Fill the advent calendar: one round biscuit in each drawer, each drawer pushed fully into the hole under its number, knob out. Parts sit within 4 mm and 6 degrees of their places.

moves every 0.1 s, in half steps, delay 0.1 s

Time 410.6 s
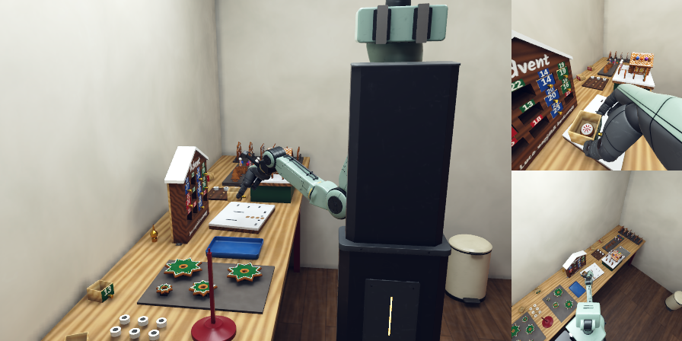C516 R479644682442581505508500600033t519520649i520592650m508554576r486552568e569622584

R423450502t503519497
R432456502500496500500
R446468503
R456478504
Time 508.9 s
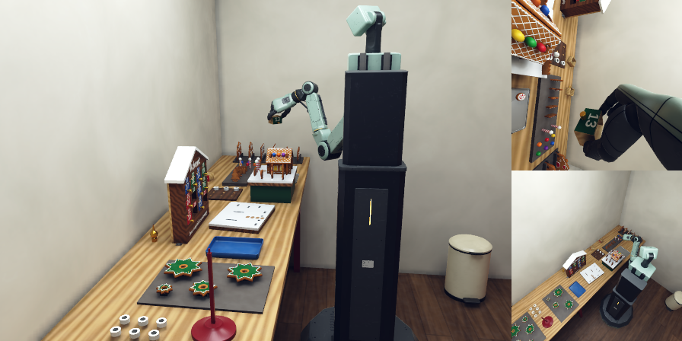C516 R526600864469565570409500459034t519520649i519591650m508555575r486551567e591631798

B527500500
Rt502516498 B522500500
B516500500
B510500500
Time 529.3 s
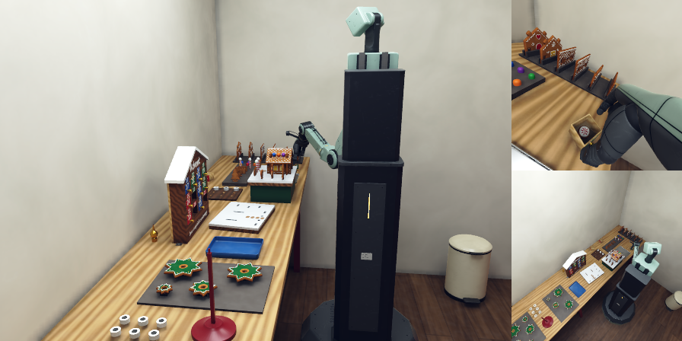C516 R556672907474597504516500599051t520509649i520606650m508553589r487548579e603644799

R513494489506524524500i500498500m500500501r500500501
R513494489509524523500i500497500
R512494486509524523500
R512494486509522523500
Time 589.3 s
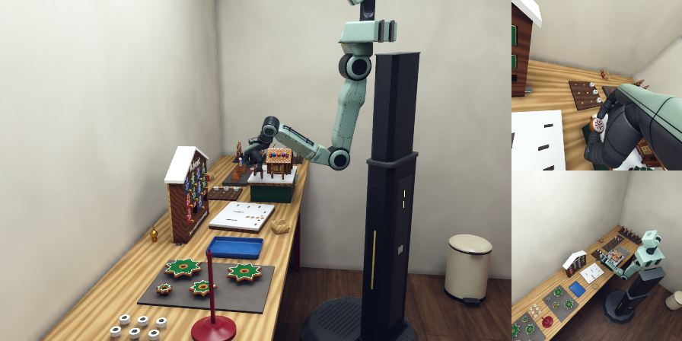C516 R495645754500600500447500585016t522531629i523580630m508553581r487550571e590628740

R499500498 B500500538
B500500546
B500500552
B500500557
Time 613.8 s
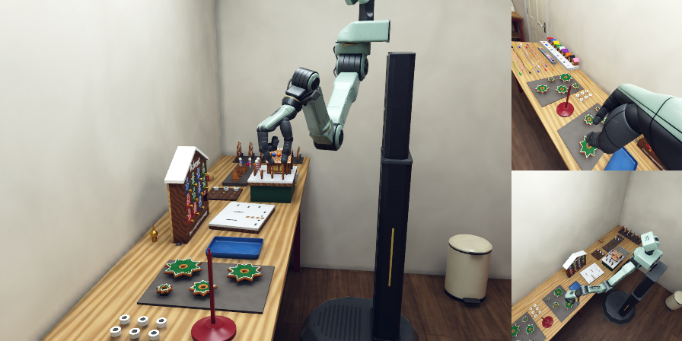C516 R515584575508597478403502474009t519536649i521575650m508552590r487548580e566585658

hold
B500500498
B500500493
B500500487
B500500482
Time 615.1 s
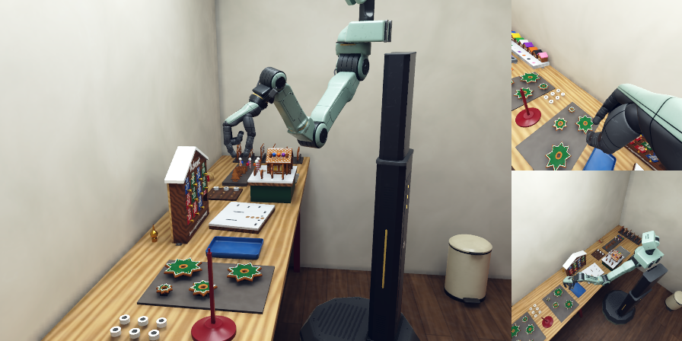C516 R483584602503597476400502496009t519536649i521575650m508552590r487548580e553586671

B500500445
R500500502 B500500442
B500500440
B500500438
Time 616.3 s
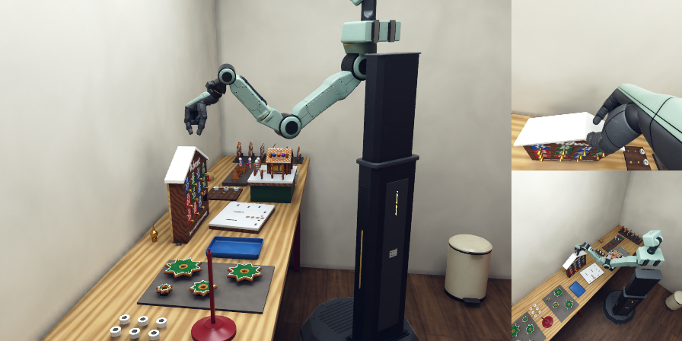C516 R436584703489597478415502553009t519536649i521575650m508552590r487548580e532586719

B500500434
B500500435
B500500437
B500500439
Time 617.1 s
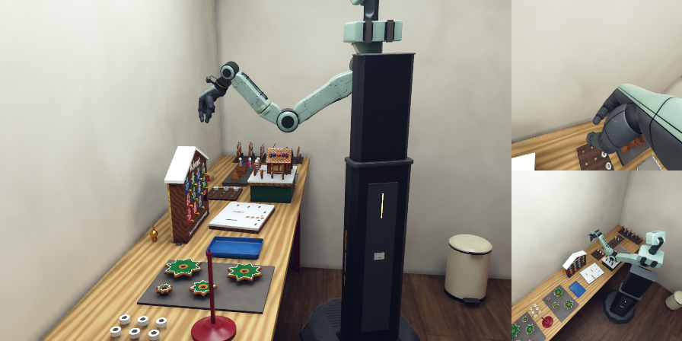C516 R439584774482597484441502581009t519536649i521575650m508552590r487548580e535586754

B500500455
B500500459
B500500464
R500500498 B500500468
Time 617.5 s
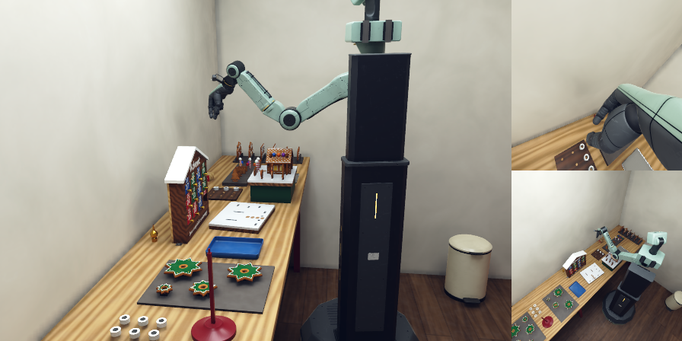C516 R447584799480597487453502588009t519536649i521575650m508552590r487548580e540586766

B500500472
B500500477
R500498498 B500500482
R499498498 B500500487
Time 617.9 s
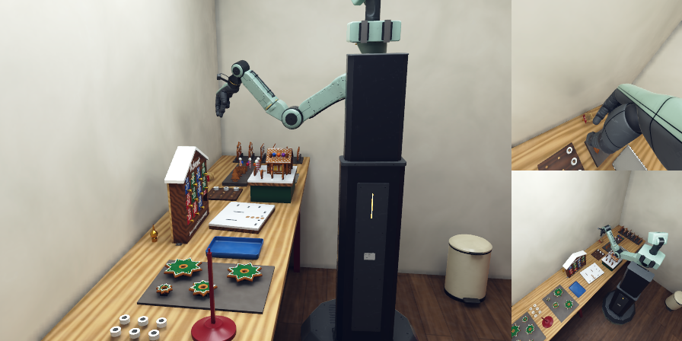C516 R454584813479597488460502592009t519536649i521575650m508552590r487548580e543586773

B500500492
hold
R500500498 B505500500
B514500500
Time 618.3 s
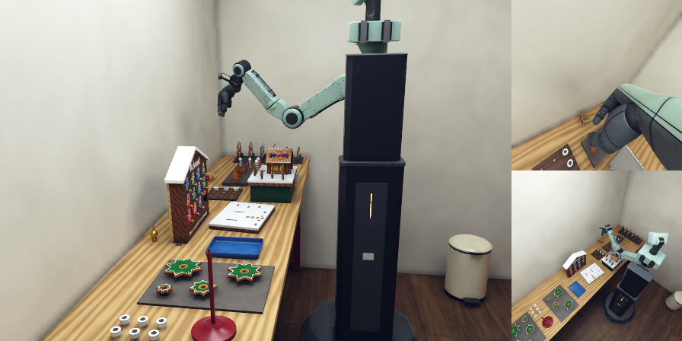C516 R455584816479597489462502593009t519536649i521575650m508552590r487548580e544585775

B523500500
B531500500
B540500500
B547500500
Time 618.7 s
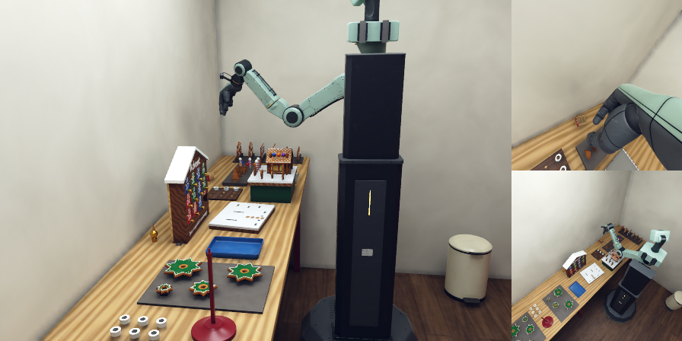C516 R457584827479597489462502593009t519536649i521575650m508552590r487548580e545586784

B551500500
B555500500
B558500500
B558500499
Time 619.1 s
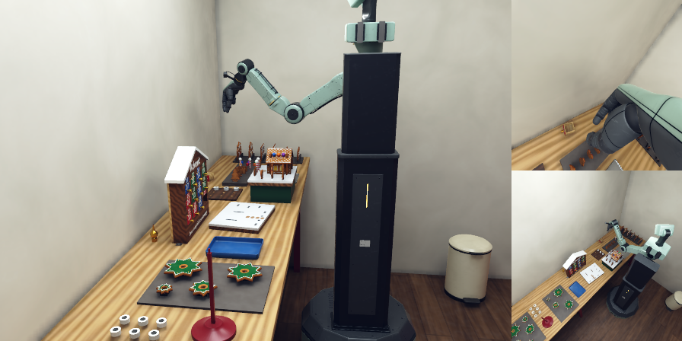C516 R459584851479597489462502593009t519536649i521575650m508552590r487548580e548586807

B557500499
B555500499
B552500500
B546500500
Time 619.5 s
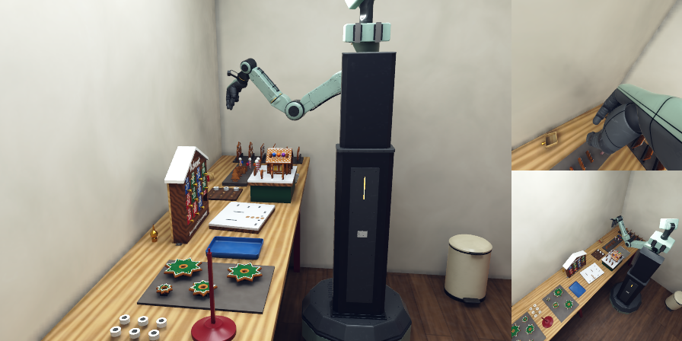C516 R463584877479597489462502593009t519536649i521575650m508552590r487548580e551586833

B540500500
B532500500
B523500500
B514500500
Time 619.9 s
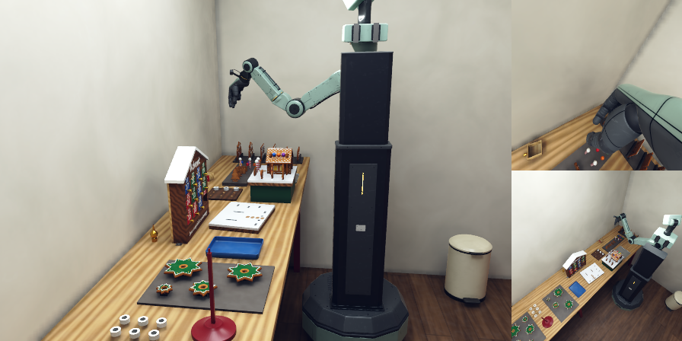C516 R465584894479597489462503593009t519536649i521575650m508552590r487548580e554586851

hold
hold
hold
hold
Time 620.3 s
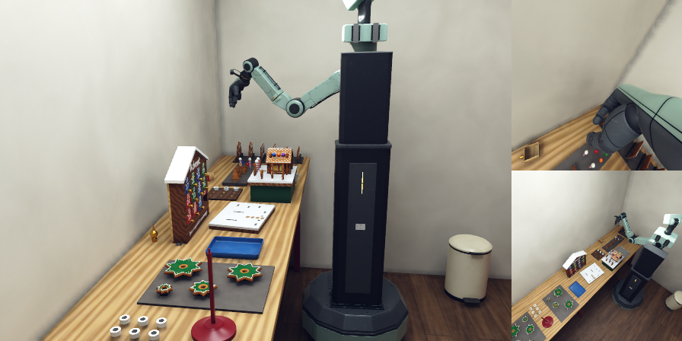C516 R465584895479597489462502593009t519536649i521575650m508552590r487548580e554586855

hold
hold
R500502500
R500508498e500510500
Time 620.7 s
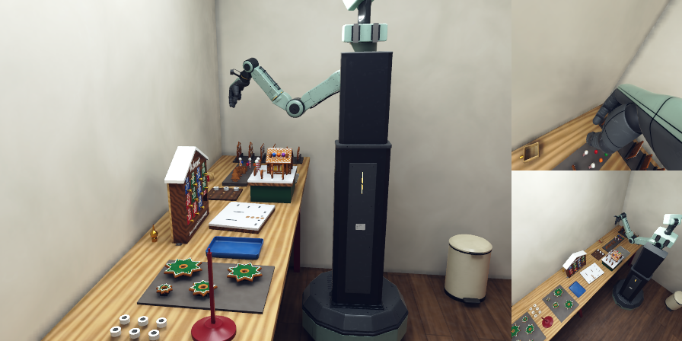C516 R465584895479597489462502593009t519536649i521575650m508552590r487548580e554586854

R500518498e500520500
R500528500e500530500
R500536502e500536500
R500544500e502542500
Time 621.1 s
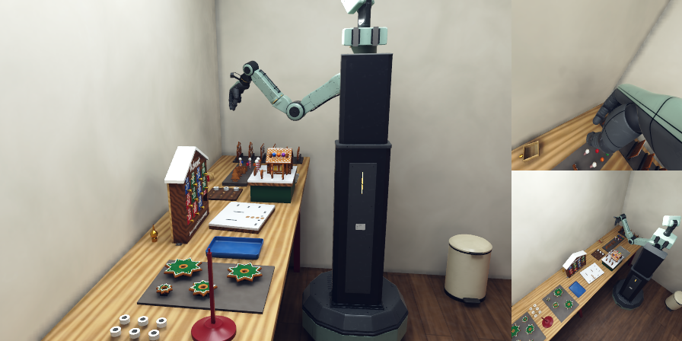C516 R465590895479597489462502593009t519536649i521575650m508552590r487548580e554590854

R500550500e504546499
R500546498e502544499
R502538500e500540500
R502538500e500540500
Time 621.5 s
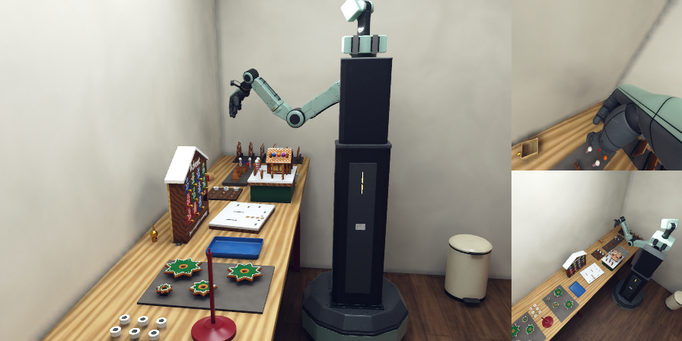C516 R465600895479597489462502593009t519536649i521575650m508552590r487548580e555599854

R500540500e500540500
R500540500e500540500
R500538500e500540500
R500538500e500540500
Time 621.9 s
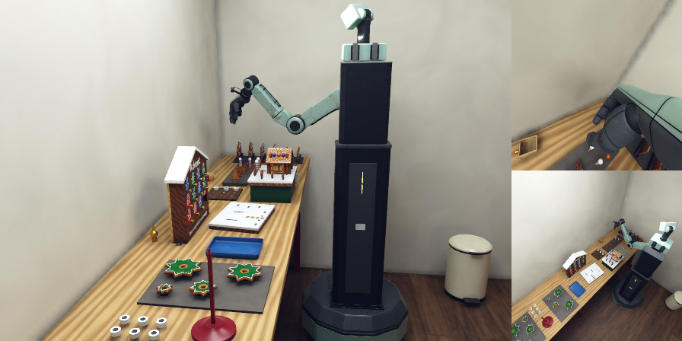C516 R465609895479597489462502593009t519536649i521575650m508552590r487548580e555609854

R500542500e500542500
R502544500e500542500
R502540500e500540500
R500534500e498538500
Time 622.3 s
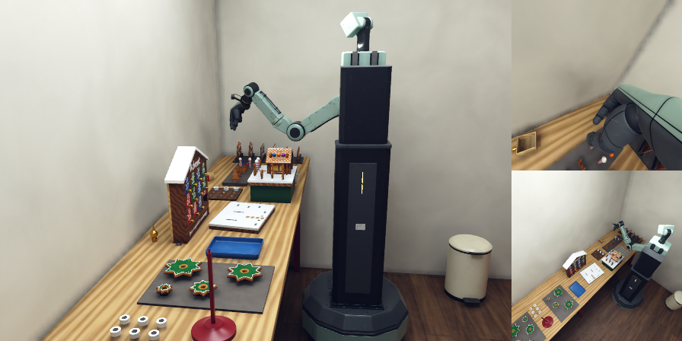C516 R465619895479597489462502593009t519536649i521575650m508552590r487548580e555618854

R500540500e500540500
R500540500e500540500
R500538500e500540500
R500540500e500540500
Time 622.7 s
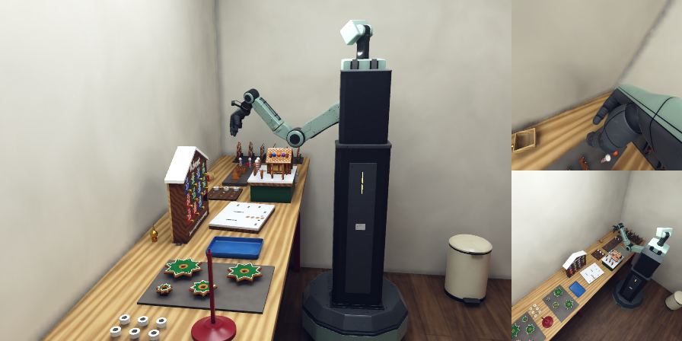C516 R465627895479597489462502593009t519536649i521575650m508552590r487548580e555627854

R502542499e500542500
R502542499e500542500
R500540500e500540500
R500538500e500538500
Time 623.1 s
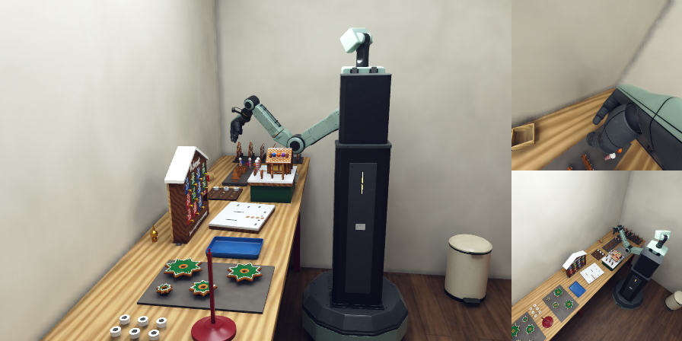C516 R465637895479597489462502593009t519536649i521575650m508552590r487548580e555636854

R500536500e500536500
R500530500e498532501
R500520500e493528502
R500510500
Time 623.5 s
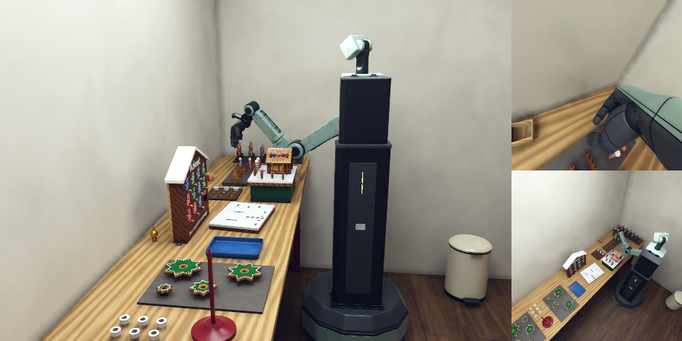C516 R465644895479597489462502593009t519536649i521575650m508552590r487548580e555644854

hold
hold
hold
hold
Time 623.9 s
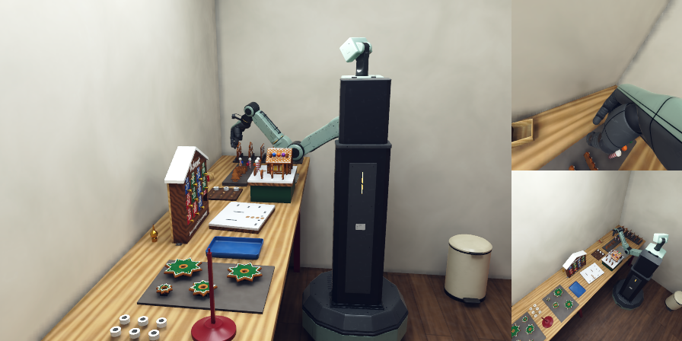C516 R465645895479597489462502593009t519536649i521575650m508552590r487548580e554646854

R495504497500496498500
R488508489500492498500
R478512480503484497500
R466518471503478495500
R455524464506472493500
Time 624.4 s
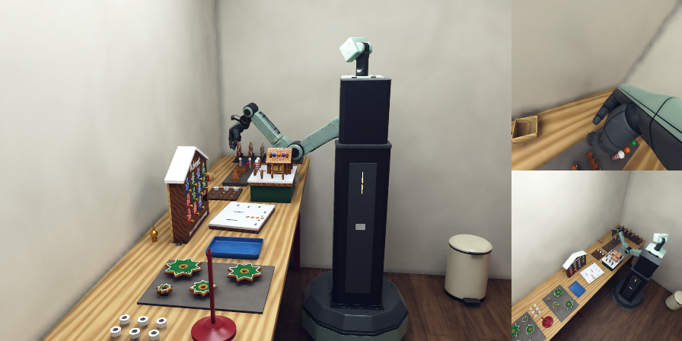C516 R462646893481598489456502590009t519536649i521575650m508552590r487548580e553646854

R452528461508468494500
R451526457508466494500
R449524457508466494500
R449526457508466494500
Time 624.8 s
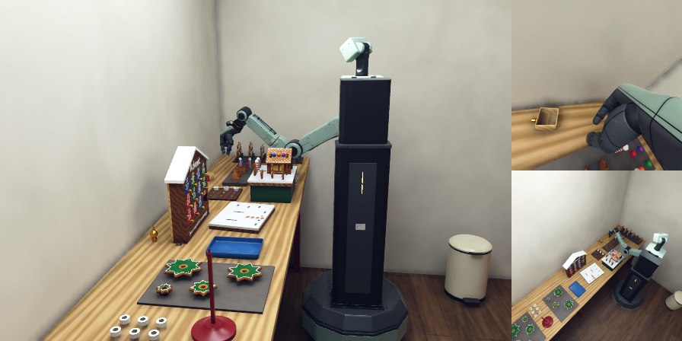C516 R452652884490599490436501577009t519536649i521575650m508552590r487548580e550642850

R449526457507466496500
R451524457509464496500
R453524458509466496500
R456522460507470498500
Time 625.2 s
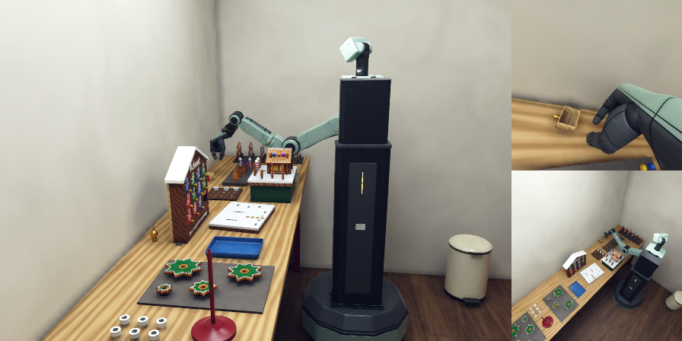C516 R441658875498600495418501557009t519536649i521575650m508552590r487548580e546637847

R463522466506474499500
R475526477506482501500
R486530488504490501500
R495530497
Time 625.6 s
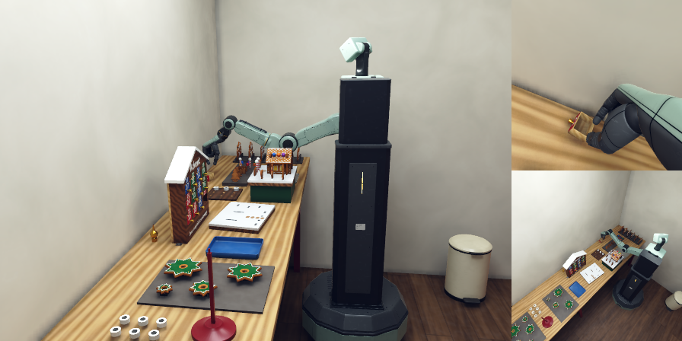C516 R433663868500600500409500540009t519536649i521575650m508552590r487548580e543632845

R498524500
R500514500
hold
hold
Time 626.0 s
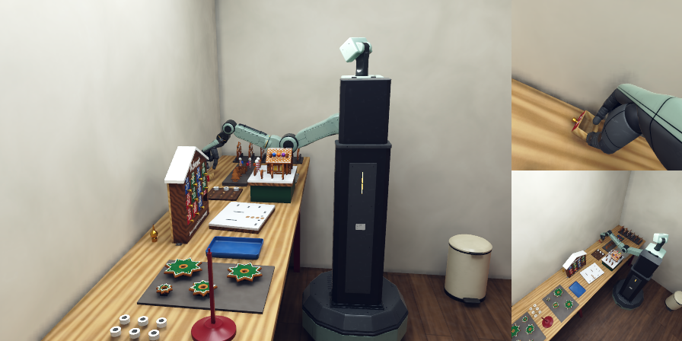C516 R432669867500600501408500539009t519536649i521575650m508552590r487548580e543633844

hold
hold
R502506500
R504514501
R503524503498498500500
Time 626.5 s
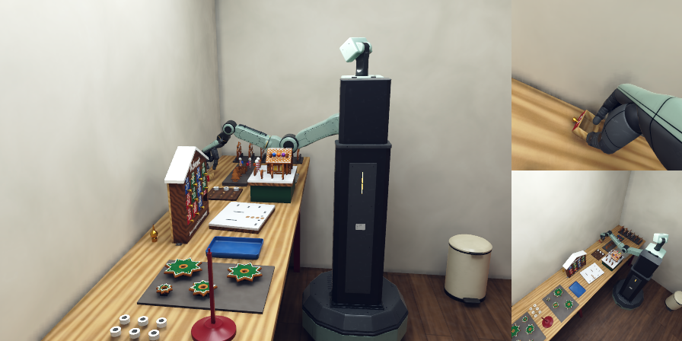C516 R432670867500600501408500539009t519536649i521575650m508552590r487548580e544634844

R503534503
R502540500
R500538498500500502500
R500526498
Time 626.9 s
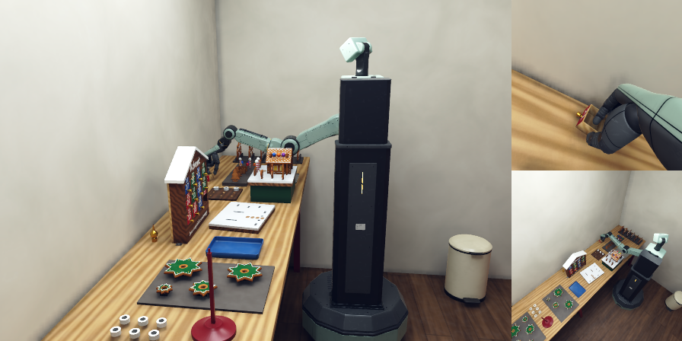C516 R433677868500600500408501538009t519536649i521575650m508552590r487548580e545636845

R502518500
hold
hold
Rt500503500i500499500
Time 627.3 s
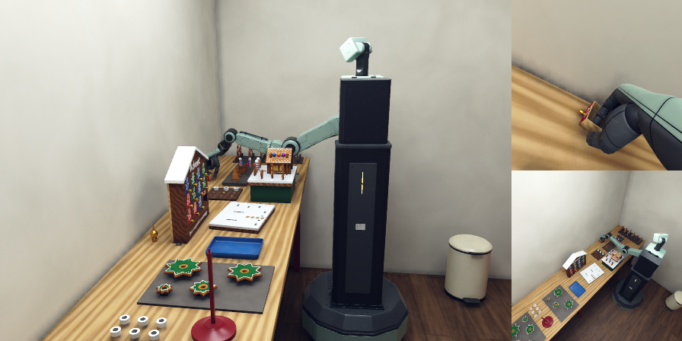C516 R433681868500600499408500538009t519536649i521575650m508552590r487548580e546638845

Rt500506499i500496500
hold
Rt500505500i501496500
Ri501496500
Rt500503500i501496500
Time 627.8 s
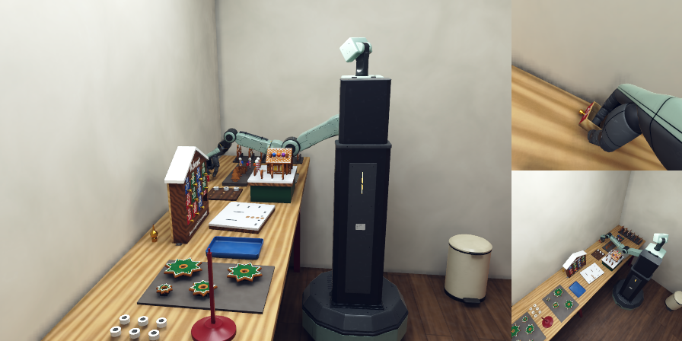C516 R433681868500600499408500538001t520542648i521572650m508552590r487548580e546638845

Rt500504500i500496500
Rt500504500i500496500
Rt500504500i500496500
Rt500504500i501495500
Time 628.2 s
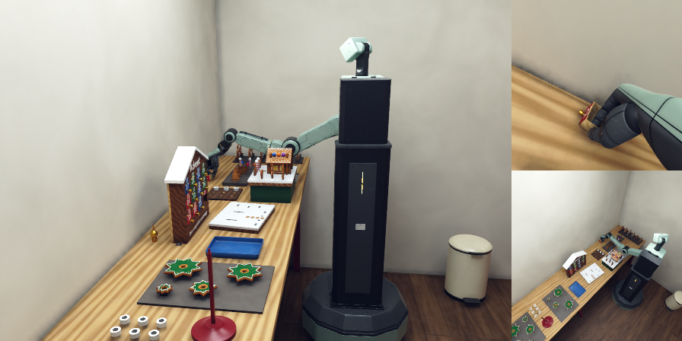C516 R433681867500600500408500538000t520546649i522567650m508552590r487548580e546638845

Rt500505498i501495498m500500499r500500499
Rt501510496i502490496m500500496r500500497
Rt501515494i502486494r500500496
Rm500500496
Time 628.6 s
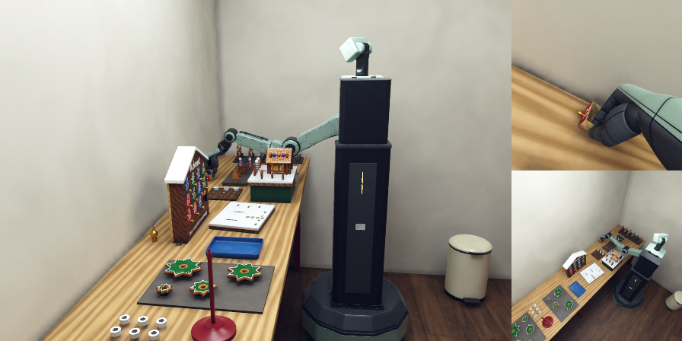C516 R433680868500600500408500538000t520548648i522565650m508552588r487548579e546638845

Ri502486494m500500496r500500496
Rm500500496
Rm500500496r500500497
R500498500t502513495m500500496r500501497
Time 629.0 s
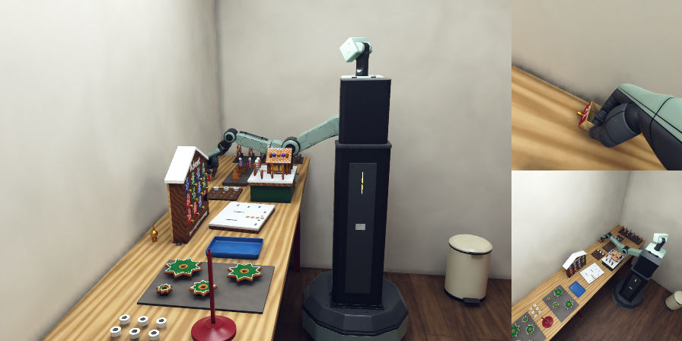C516 R433681868500600500408500538000t519549648i522565650m508553583r487548574e546638845

R500488500
R500476500m500500497r500501497
R500456500
R504438501m500501497r500501497
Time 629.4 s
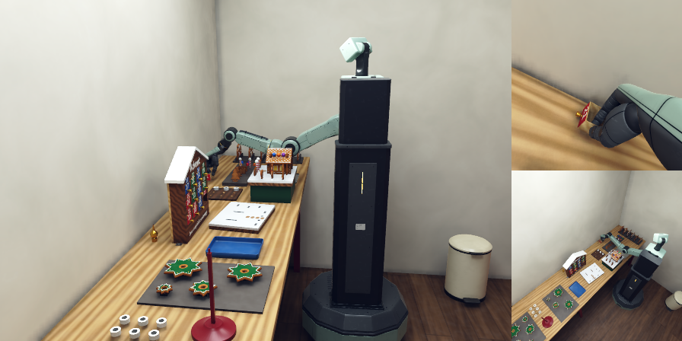C516 R433678868500600500408500538000t519549648i522565650m508553579r487549571e546637845

R517428504500498500500
R534426511500496500500
R553430519500492502500r500502499
R568436527501490502500
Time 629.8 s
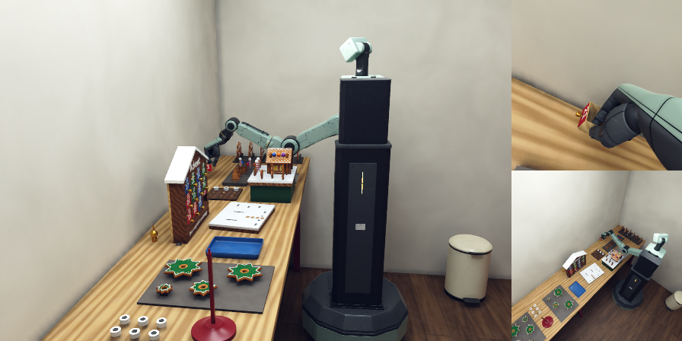C516 R436663868499600500407499537000t519549648i522565650m508554576r487550568e546637846

R581454530501490502500
R591472533500488502500
R597486534500488500500
R600496537500488500500
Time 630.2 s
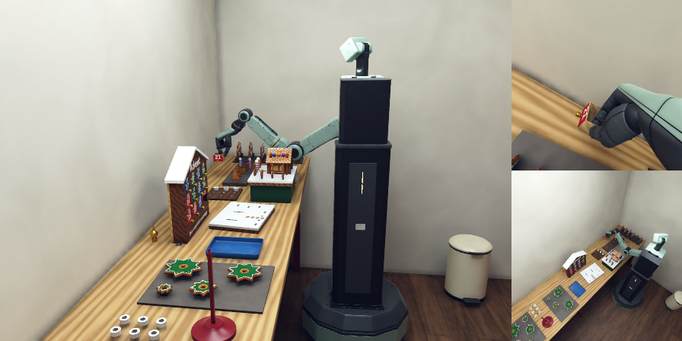C516 R454652875495600501404495529000t519549648i522565650m508554576r487552567e553647851

R602500537500486502500
R602502537500486502500
R600502537498486501500
R600502537498486501500
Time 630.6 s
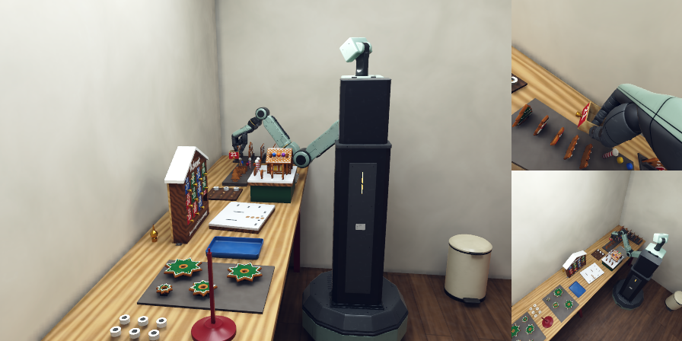C516 R476651882492600501402492519000t519549648i522565650m508554576r487552567e566658857

R602502537500486502500
R602506537500488502500
R600512537500488502500
R598520536498486501500
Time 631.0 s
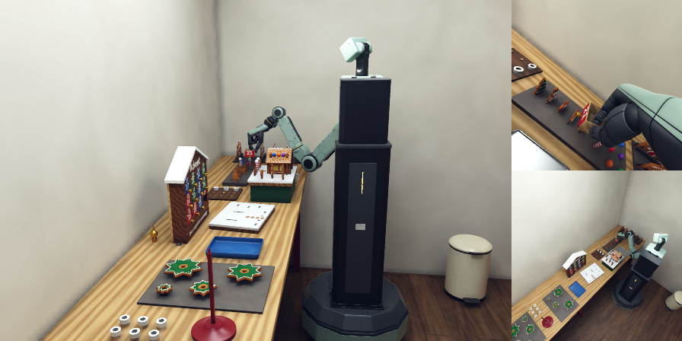C516 R498652890489599500401489510000t519549648i522565650m508554576r487552567e579666864

R589528532498488500500t503513496
R574532526498490500500
R553528519498492500500
R532520512500496500500
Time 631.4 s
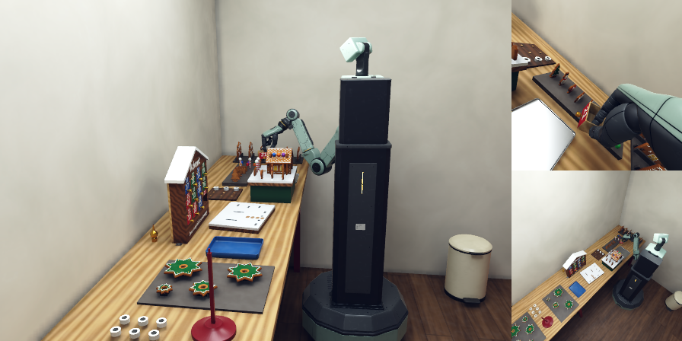C516 R517657897487599498401487501000t519549648i522565650m508554576r487552567e592672867

R515512506
hold
hold
hold
